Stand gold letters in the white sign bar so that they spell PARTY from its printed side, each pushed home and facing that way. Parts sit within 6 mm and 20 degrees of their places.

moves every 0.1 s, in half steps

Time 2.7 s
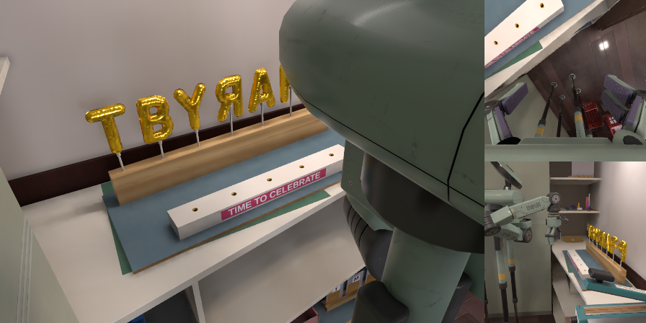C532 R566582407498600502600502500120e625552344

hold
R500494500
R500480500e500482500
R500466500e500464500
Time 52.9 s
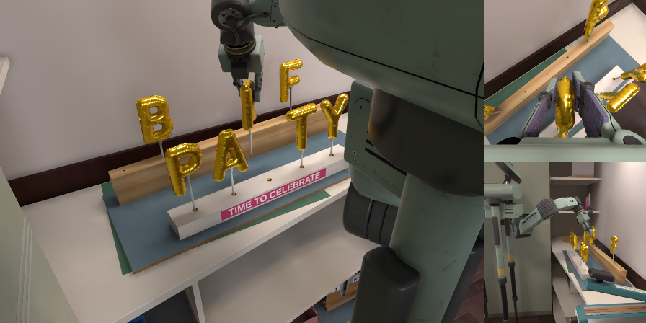C532 R497579446514584553597500474024e581534404

R522514478500596500500
R523514471500596500500
R526512461500586500500
R528510453498568499500
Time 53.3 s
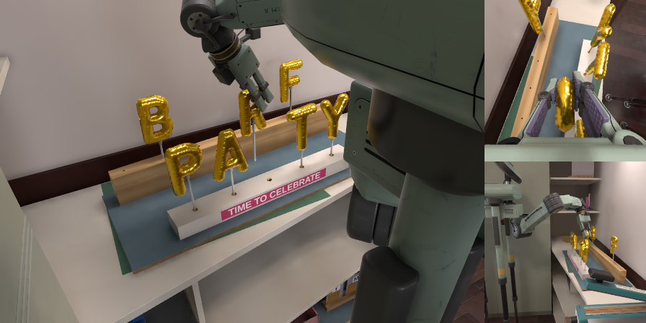C532 R502582439542584535563501422024e567527406

R532510444498544499500
R535510439498520499500
R530512448e530500488
R520514465
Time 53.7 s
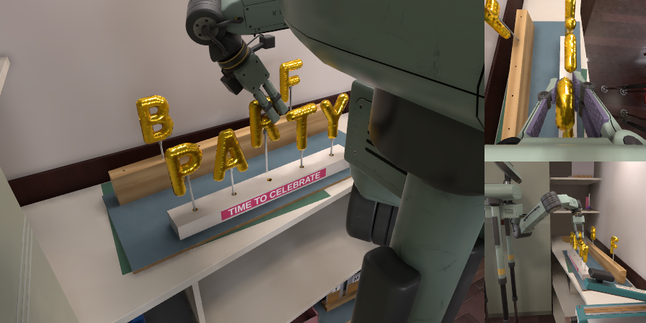C532 R509584428547584528551501414024e569526404

R507514486
R503508495
R501502498
hold
hold
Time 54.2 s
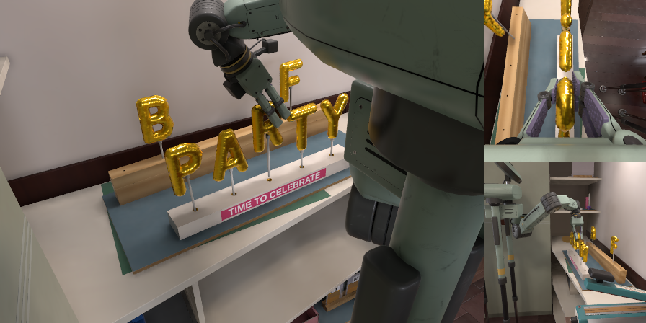C532 R509585427547584528551500414024e571527404

R499502502
R501504503
R501506503
R502510501
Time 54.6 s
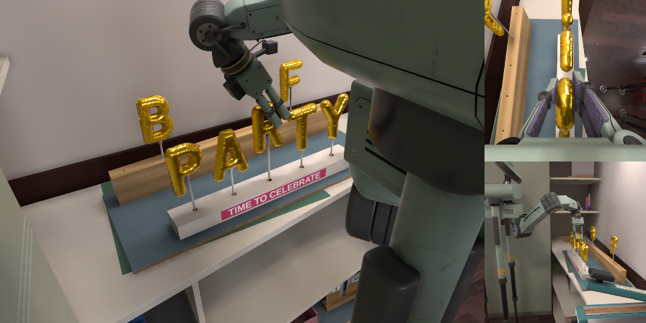C532 R510586428547584528551500414024e571527404

R500512500
R500512500
R500512500
R500512500
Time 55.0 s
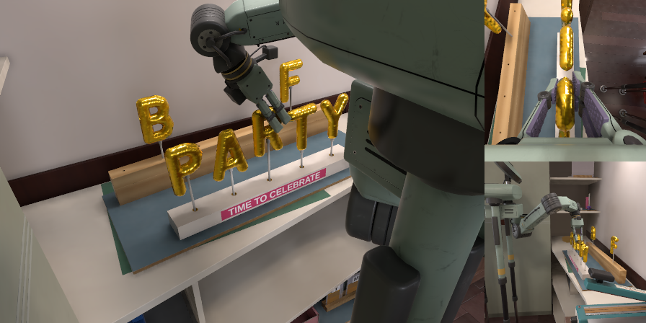C532 R510589428547584528551500414024e571528405

R500512500
R500512500
R500512500
R500512500
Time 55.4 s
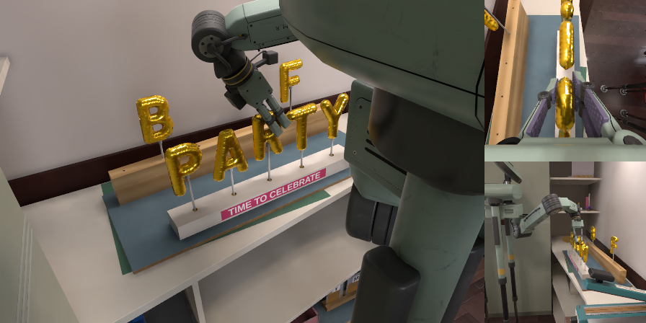C532 R510591428547584528551500414024e570529406

R500512500
R500512500
R500512500
R500512500
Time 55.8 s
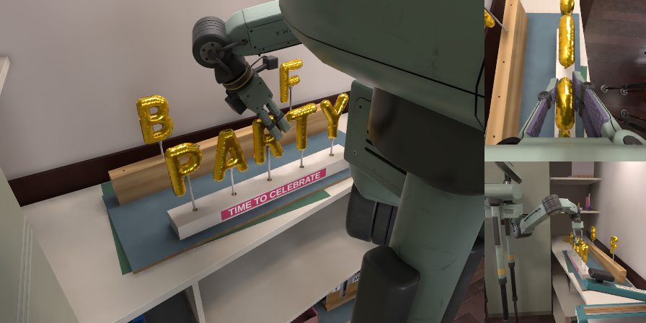C532 R510594428547584528551500414024e570530406

R500512500
R500512500
R500514500
R500518500
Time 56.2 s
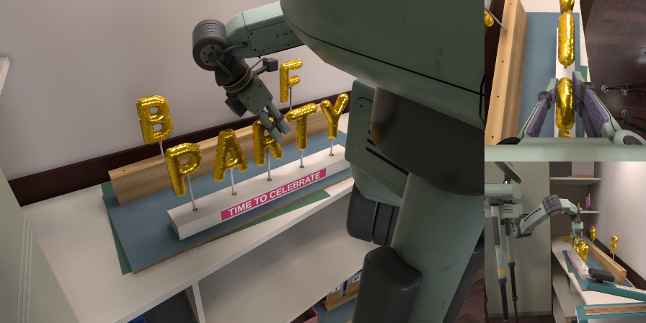C532 R510595427547584528551500414024e570530407

R499502502
hold
hold
hold
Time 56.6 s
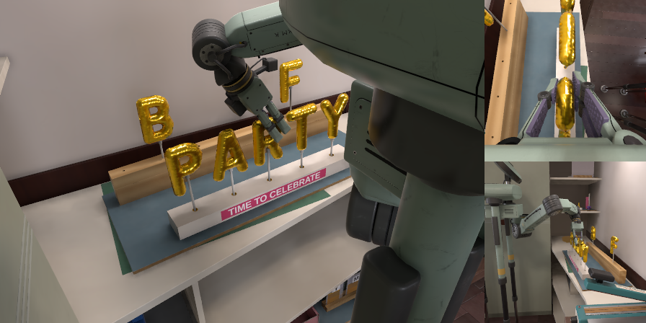C532 R510595428547584528551500414024e570530407

hold
hold
R500500500
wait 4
R500500500500500500513
hold
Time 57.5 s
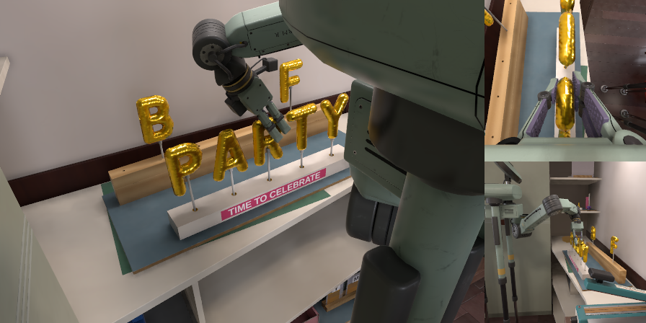C532 R510595428547584528551500414026e570530406

hold
hold
hold
hold
R500494500499500502500
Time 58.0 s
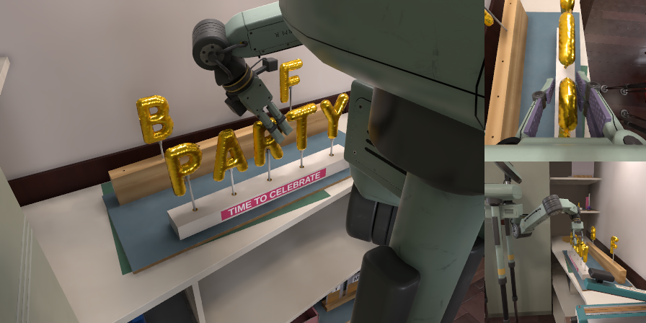C532 R510595428547584528551500414037e570530406

R500484500498500504500
R500464500496500509507
R500438500493500514500
R504420493495500520513
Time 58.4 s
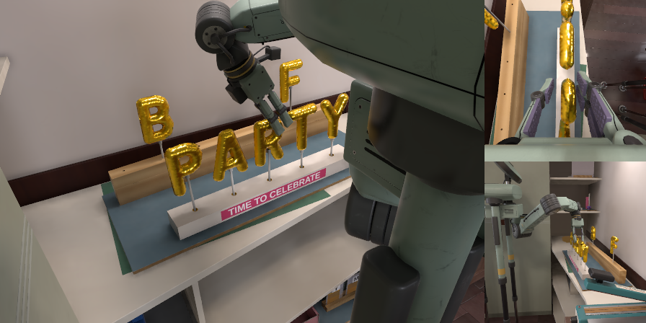C532 R509587428542587525551500414044e574528404

R509412482498498521500
R518416469505496525507e562494457
R525426454514494525500e573504452
R528442447520494523505
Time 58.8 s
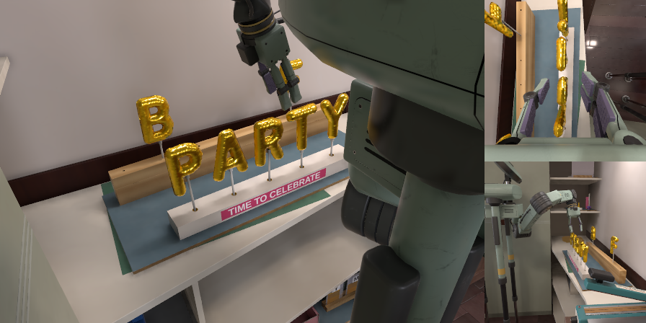C532 R513570422525592529553512416056e587527395

R527458451521494517500e561520463
R520472463516496512500e543526481
R514484476511498510500e528522489
R506492487
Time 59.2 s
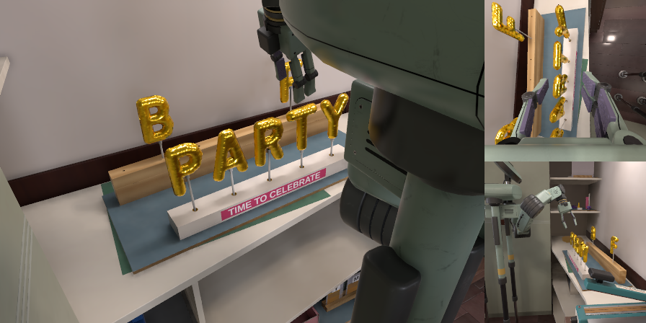C532 R517563414513590541553528420059e597531390

R503498495
hold
hold
hold
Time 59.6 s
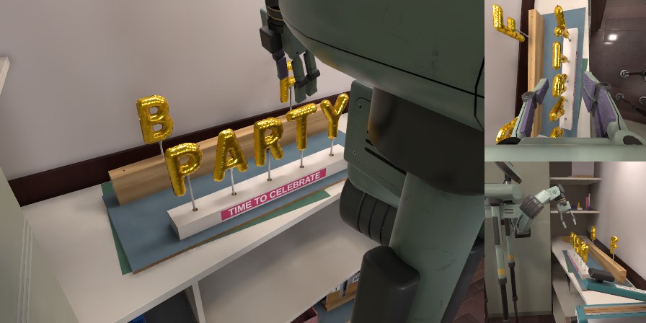C532 R518563413513590541553529420059e597531389

hold
hold
hold
hold
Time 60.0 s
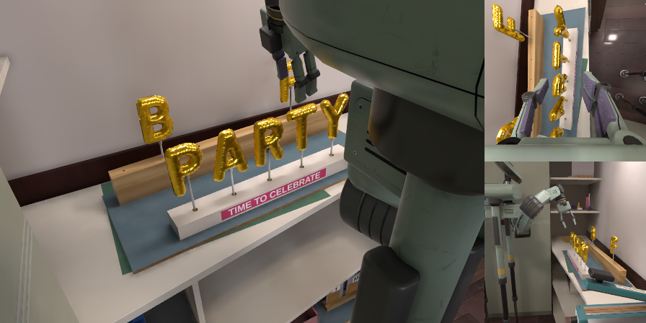C532 R518563413513590541553529420059e597531390

hold
hold
hold
hold
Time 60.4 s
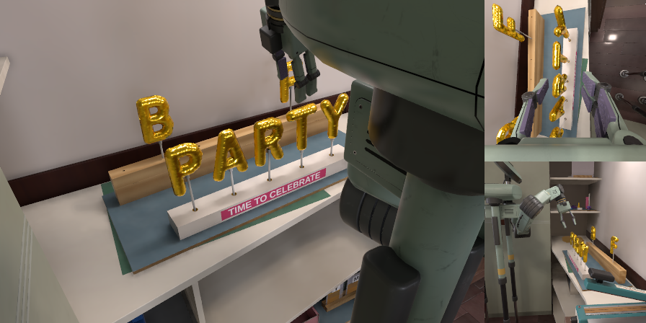C532 R518563413513590541553529420059e597531390

done
